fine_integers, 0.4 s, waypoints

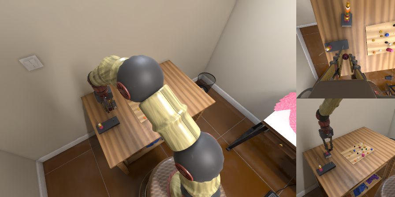R 548 341 224, 0 -1 -100, 25 -97 1, 21. Base. Camera 50 182 977, 57 -11 -81, -18 -98 0
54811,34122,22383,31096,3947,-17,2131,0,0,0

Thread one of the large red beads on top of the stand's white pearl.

52542,42534,22625,30880,5842,-54,1373,22,-11,0
